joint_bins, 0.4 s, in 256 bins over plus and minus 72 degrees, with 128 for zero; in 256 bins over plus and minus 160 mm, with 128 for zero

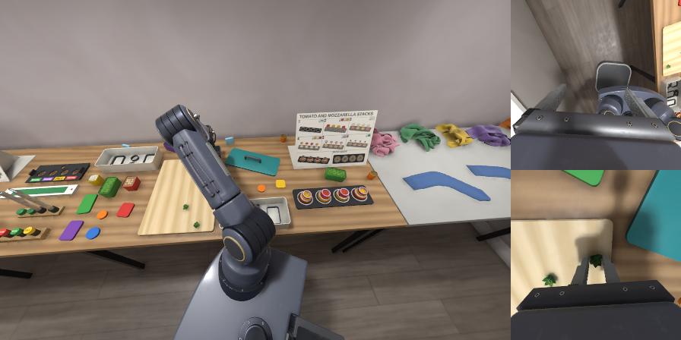R joints 19 52 -45 78 28 48 0, 420 -557 799, 0 0 -100, -89 -46 0, 27. L joints 68 -14 66 81 -8 103 -5, 335 270 1249, 0 0 -100, 0 -100 0, 110. Torso joints 516. Base. Head -70 52. Camera -2 -72 1523, 21 -58 -79, -94 -34 0

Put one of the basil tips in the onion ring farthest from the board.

125 115 124 138 123 130 124 58 128 128 128 128 128 128 128 255 128 128 128 128 128 128
